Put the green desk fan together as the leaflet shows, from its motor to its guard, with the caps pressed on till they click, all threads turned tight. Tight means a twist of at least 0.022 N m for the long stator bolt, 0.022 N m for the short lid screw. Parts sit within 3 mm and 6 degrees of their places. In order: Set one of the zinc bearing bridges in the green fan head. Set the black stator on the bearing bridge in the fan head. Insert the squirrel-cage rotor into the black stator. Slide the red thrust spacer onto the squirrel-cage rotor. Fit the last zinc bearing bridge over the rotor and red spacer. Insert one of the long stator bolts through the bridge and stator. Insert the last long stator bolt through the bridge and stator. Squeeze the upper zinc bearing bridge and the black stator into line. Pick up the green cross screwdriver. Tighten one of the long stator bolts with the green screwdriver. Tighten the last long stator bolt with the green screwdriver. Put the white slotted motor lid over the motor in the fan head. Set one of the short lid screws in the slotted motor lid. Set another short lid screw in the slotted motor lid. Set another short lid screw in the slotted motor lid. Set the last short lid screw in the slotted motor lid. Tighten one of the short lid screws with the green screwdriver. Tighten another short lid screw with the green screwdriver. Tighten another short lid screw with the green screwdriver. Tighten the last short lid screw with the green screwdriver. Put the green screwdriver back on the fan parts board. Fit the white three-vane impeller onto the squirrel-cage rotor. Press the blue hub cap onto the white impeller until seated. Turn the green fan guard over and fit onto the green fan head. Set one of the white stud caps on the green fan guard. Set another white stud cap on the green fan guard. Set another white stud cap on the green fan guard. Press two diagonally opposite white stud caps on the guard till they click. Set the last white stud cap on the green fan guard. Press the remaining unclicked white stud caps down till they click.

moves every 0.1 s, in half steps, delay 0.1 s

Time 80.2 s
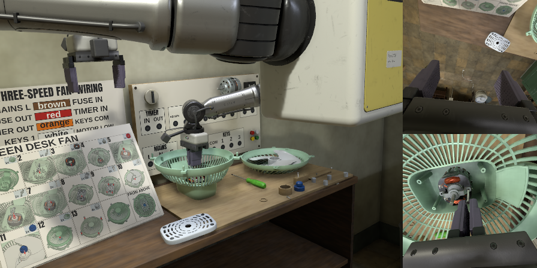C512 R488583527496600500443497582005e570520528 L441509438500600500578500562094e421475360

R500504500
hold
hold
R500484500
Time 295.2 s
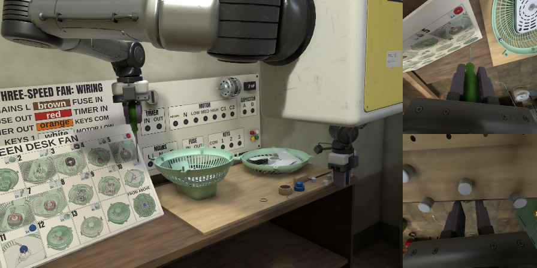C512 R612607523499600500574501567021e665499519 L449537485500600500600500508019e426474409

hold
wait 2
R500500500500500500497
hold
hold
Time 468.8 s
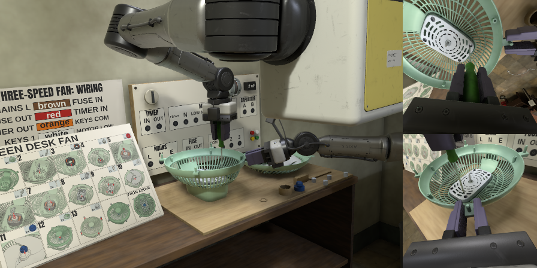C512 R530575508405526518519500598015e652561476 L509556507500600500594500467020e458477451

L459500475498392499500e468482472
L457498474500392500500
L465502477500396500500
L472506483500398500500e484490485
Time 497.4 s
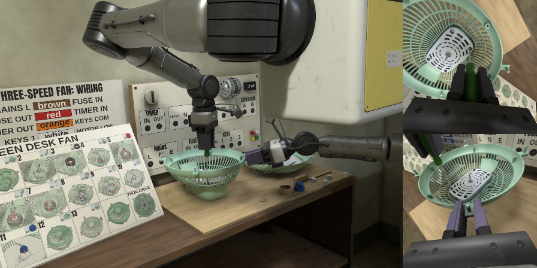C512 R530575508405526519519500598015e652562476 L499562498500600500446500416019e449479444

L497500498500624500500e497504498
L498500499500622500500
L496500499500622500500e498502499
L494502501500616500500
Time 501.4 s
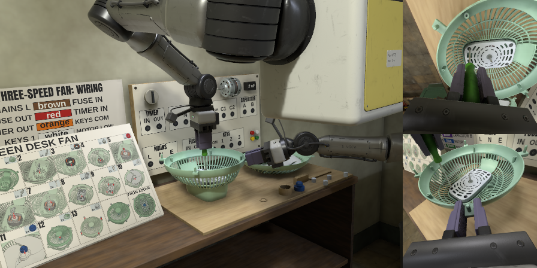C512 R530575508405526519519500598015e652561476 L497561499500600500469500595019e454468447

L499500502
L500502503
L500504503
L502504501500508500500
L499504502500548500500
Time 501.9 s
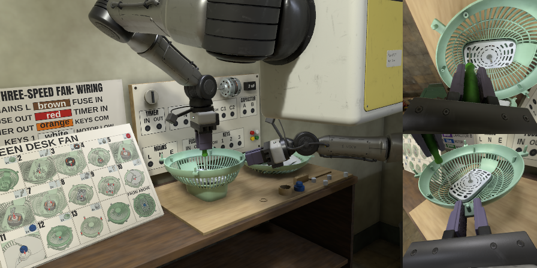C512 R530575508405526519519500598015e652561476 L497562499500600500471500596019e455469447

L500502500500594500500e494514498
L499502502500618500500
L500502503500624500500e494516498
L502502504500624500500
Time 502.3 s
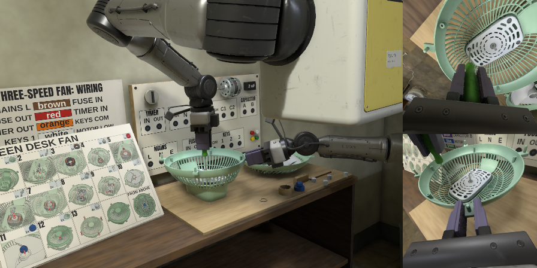C512 R530575508405526519519500598015e652562476 L497562499500600500545500589019e453472446

L503502502500626500500e497514500
L504502501501626498500
L504502501501616498500e497512500
L504502501501574498500
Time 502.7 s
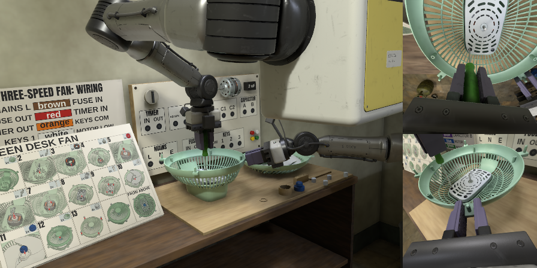C512 R530575508405526519519500598015e652561476 L498562500500600500597500522019e452474446

hold
hold
L502502501501500498500
hold
L503502500501508498500
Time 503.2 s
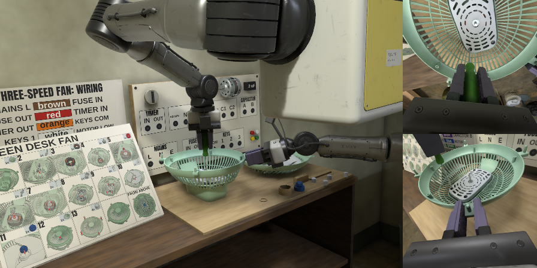C512 R530575508405526519519500598015e652561476 L498562500499600500600501509019e452474446

L503502500501548498500
L504502501501594498500e495508496
L506502499500618497500
L506502499501624498500e495508496
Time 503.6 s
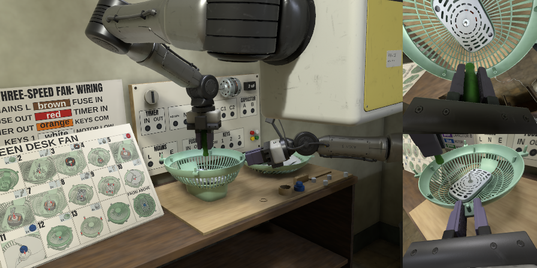C512 R530575508405526519519500598015e652562476 L498562500499600500589500455019e452476446

L504502498501624498500
L504502498501624498500e495506496
L504502498501624498500
L501502498501616498500
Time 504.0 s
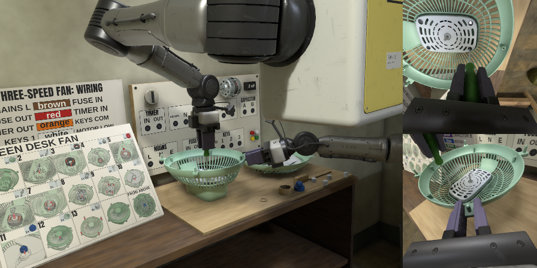C512 R530575508405526519519500598015e652562476 L499562499499600500521500402019e451477445

L503502500501574498500e495504496
L503502500501528498500
hold
hold
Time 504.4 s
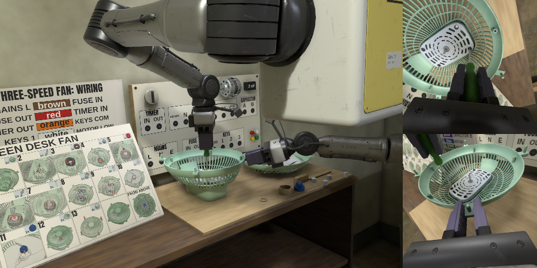C512 R530575508405526519519500598015e652562476 L499562499499600500488500401019e451477445

L501502498500550497500
L501502498500600497500e494506495
L500502497501620498500
L498502496500622500500e495504496
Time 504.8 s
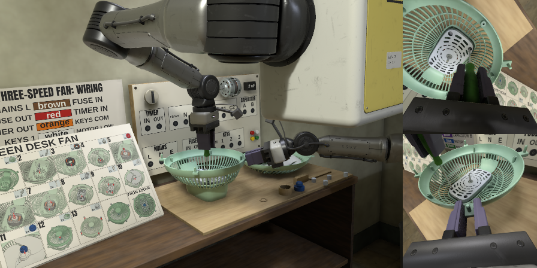C512 R530575508405526519519500598015e652562476 L499562499500600500437500422019e450478445

L498502496500624500500
L497502498500624500500e497502498
L496502499500624500500
L497502500500616500500
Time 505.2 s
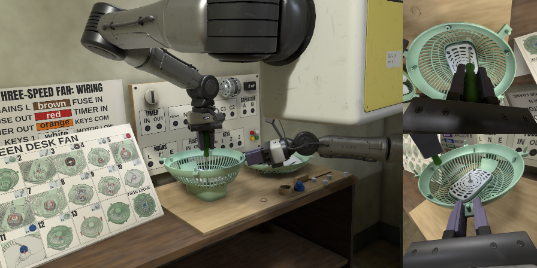C512 R530575508405526519519500598015e652562476 L498562498500600501400500501019e449479444

L497502500500574500500
L500502500
L500502500500504500500
hold
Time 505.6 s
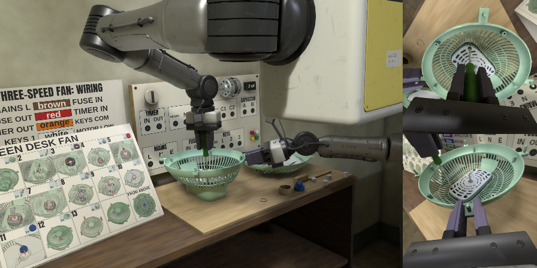C512 R530575508405526519519500598015e652562476 L498562498500600501406500533019e448480444

hold
L500498500500494500500
L500496500500482500500e505490504
L502494501500442500500
L503496500500402500500
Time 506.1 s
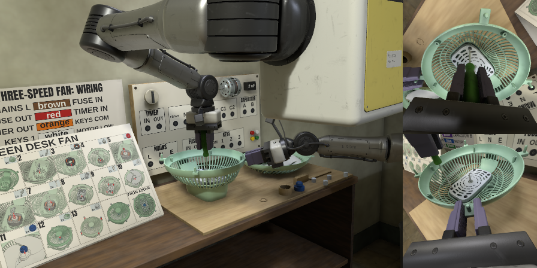C512 R530575508405526519519500598015e652562476 L498561498500600501403500524019e449479444

L503500500498384499500e503496502
L504500501500380500500
L503500502500380500500e506492505
L503500502500380500500
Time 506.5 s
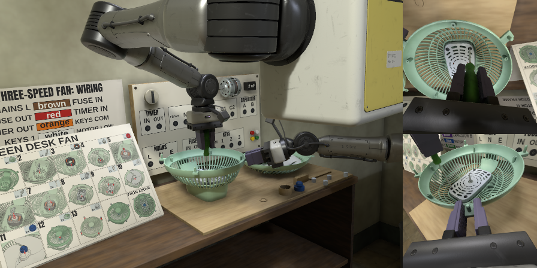C512 R530575508405526519519500598015e652562476 L499561498500600500417500444019e450478445

L500498503500380500500e505494504
L502498504500378500500
L499500504500378500500e506492505
L499500504500380500500
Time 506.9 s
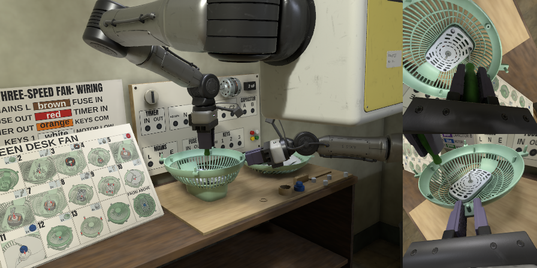C512 R530575508405526519519500598015e652562476 L499561499500600500490500401019e451477445

L499498504500380500500e506494505
L499500504500378500500
L498500503500380500500e506492505
L496500502500380500500
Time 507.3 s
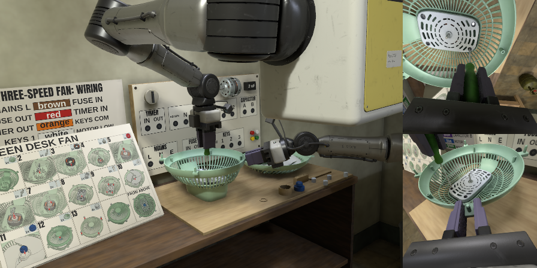C512 R530575508405526519519500598015e652561476 L499561500500600500569500428019e451476446

L496500502500378500500e504486501
L496500499500378500500
L497498500500380500500e504484501
L497500500500380500500
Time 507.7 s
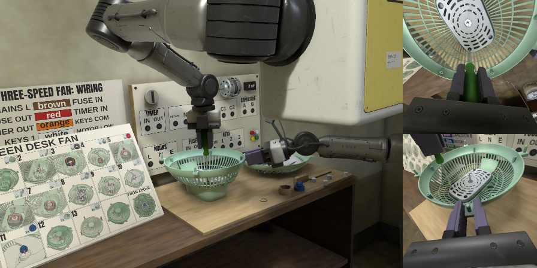C512 R530575508405526519519500598015e652562476 L498561500500600500600500507019e452473446

L497500500500380500500
L497500498500378500500e504486501
L498498496500378500500
L498500496500380500500e509482505
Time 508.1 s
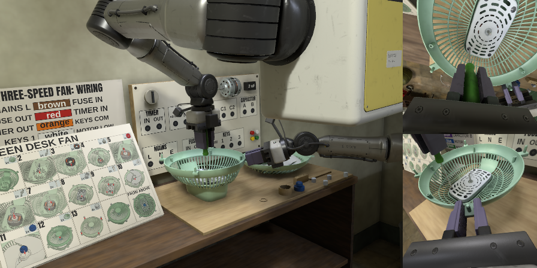C512 R530575508405526519519500598015e652562476 L497561500500600500559500581019e453471447

L498500496500380500500
L500498497502386501500e510480503
L500500497500420500500
L500500500500458500500
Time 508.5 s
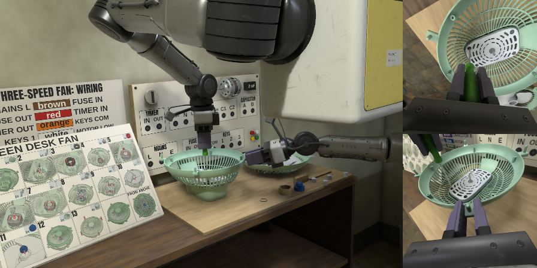C512 R530575508405526519519500598015e652562476 L497561499500600500481500598019e455467447

L500498500500484500500
hold
L500500500
L499500502500500500500
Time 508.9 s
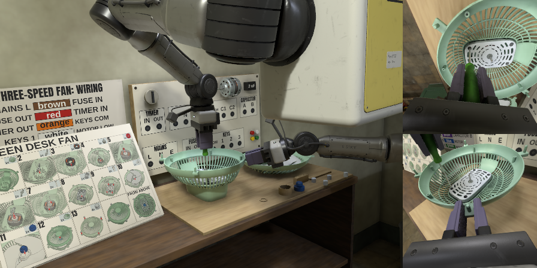C512 R530575508405526519519500598015e652562476 L497561499500600500469500595019e455467447

hold
L499500502
L498502503
L499504502
L500506500500508500500
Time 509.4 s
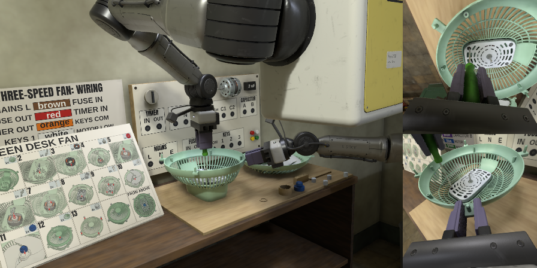C512 R530575508405526519519500598015e652562476 L497561499500600500469500595019e455468448

L500504500500550500500e499508502
L499502502500594500500
L500502503500618500500e489514494
L502502504500622500500
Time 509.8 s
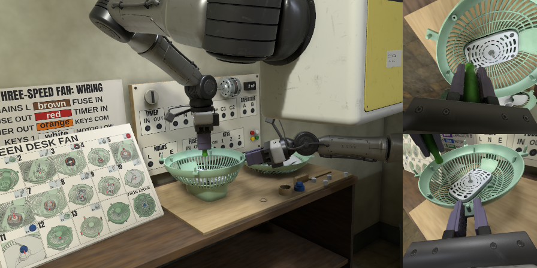C512 R530575508405526519519500598015e652562476 L497562499500600500514500599019e454470447

L503502502500624500500e494514498
L503502502500624500500
L504502501500624500500e494516498
L504502501498616499500
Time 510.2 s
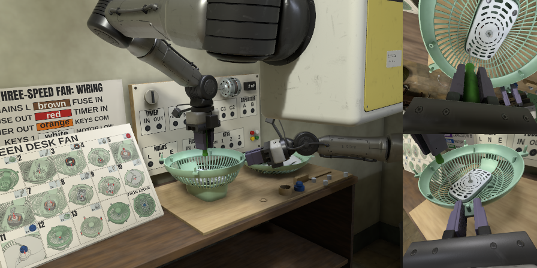C512 R530575508405526519519500598015e652562476 L498562500499600500586500552019e453473447

L503502500498574499500
L501502498500530500500
hold
hold
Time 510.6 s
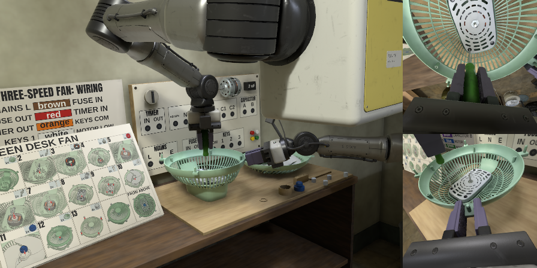C512 R530575508405526519519500598015e652562476 L498562500499600501600501509019e452474446

L503502500498548499500e502502501
L506502499498598499500
L506502499498620499500e497506498
L504502498500622500500
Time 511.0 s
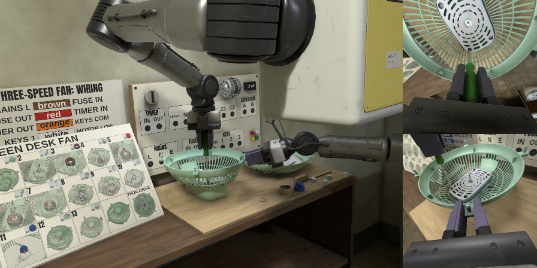C512 R530575508405526519519500598015e652562476 L499562500499600500594501465019e452475446

L502502497500624500500e495506496
L504502495498624499500
L502502494498624499500e494506495
L502502494500616500500
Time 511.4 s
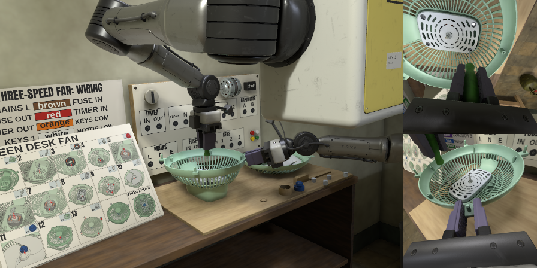C512 R530575508405526519519500598015e652562476 L499562500500600500532500405019e451477446

L501502496498574499500
L501502498498528499500
hold
hold
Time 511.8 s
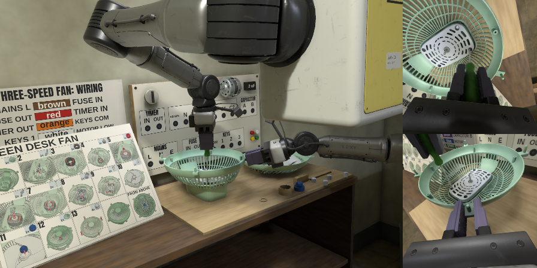C512 R530575508405526519519500598015e652562476 L499562499500600501488501401019e451477445

L501502496498550499500e498500499
L499502494498600499500
L499502494498622499500e494504495
L498502496498622499500
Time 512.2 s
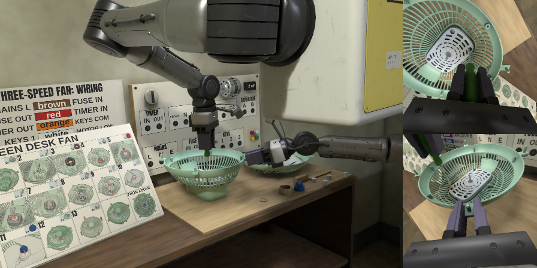C512 R530575508405526519519500598015e652562476 L499562499500600501446501416019e450478445

L498502496497622500500
L498502496497624500500e497504498
L497502498498624499500
L497502500498616499500
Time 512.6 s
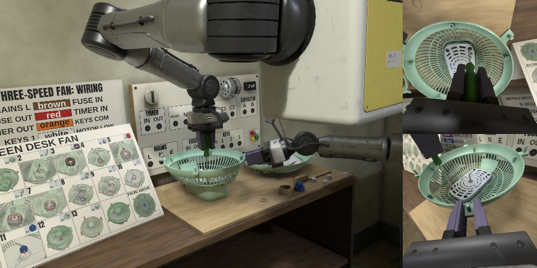C512 R530575508405526519519500598015e652562476 L498562498499600501401499489019e449479444

L498502499498574499500e498504499
L500502500498528499500
hold
L500502500500500500500
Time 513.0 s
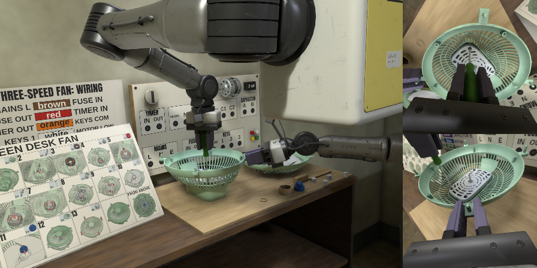C512 R530575508405526519519500598015e652562476 L498562498500600500406500533019e449479444

hold
hold
L500498500500494500500
L500496500500480500500
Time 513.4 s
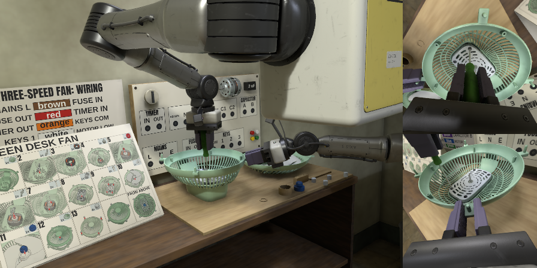C512 R530575508405526519519500598015e652562476 L498562498500600500406500533019e449479444

L502494501500442500500
L503496500500404500500e503494502
L504500501500384500500
L504500501500380500500e506492505
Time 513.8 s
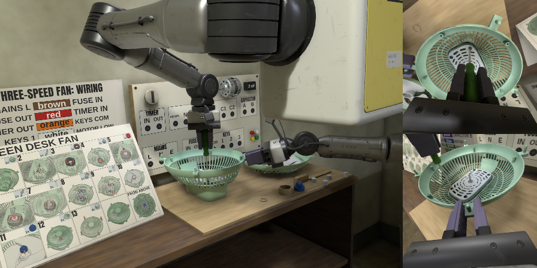C512 R530575508405526519519500598015e652562476 L498561498500600500401500484019e449478444

L503500502500380500500
L502498504500380500500e506492505
L502500504500378500500
L502498504500378500500e506492505
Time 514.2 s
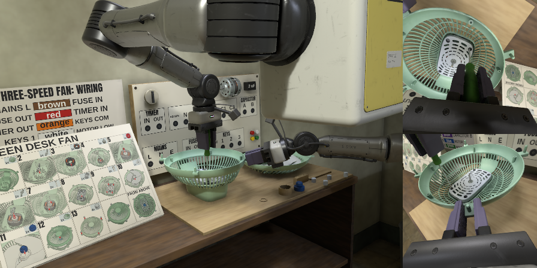C512 R530575508405526519519500598015e652562476 L499561499500600500448500414019e450477445

L500500503500380500500
L499498504500380500500e506494505
L499502504500380500500
L499500504500378500500e508492506
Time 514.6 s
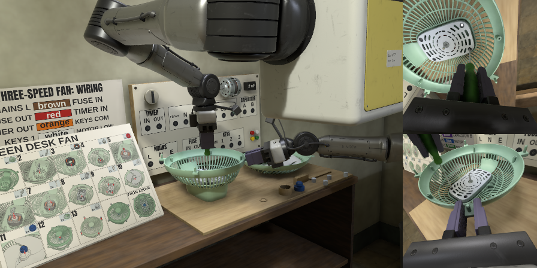C512 R530575508405526519519500598015e652562476 L499561499500600500532500405019e451476446

L498500503500378500500
L495498503500380500500e504484501
L494500501500380500500
L496498502500378500500
